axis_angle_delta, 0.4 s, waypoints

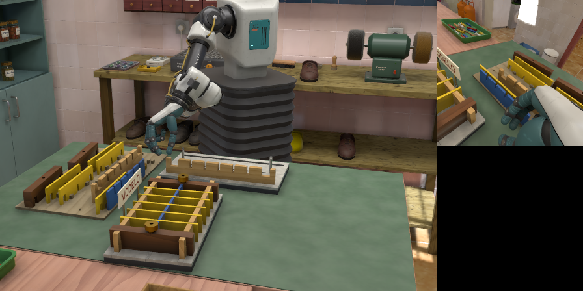R 510 -546 110, 42 -9 -90, -21 -98 1, 13, tips 15 33 125, 23 61 125, 6 61 125, -10 40 66, -21 39 60. Base. Camera 1878 -1023 640, -85 40 -34, 43 90 0

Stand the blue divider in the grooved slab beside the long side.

position: -3.2 -7.7 -1.0; rotation: -0.01 -0.01 -1.00 28.1; gripper: 1.3; thumb: 0.0 0.0 0.0; index: 0.0 0.0 0.0; middle: 0.0 0.0 0.0; ring: 0.0 0.0 0.0; little: 0.0 0.0 0.0
base: 0.0 0.0 0.0
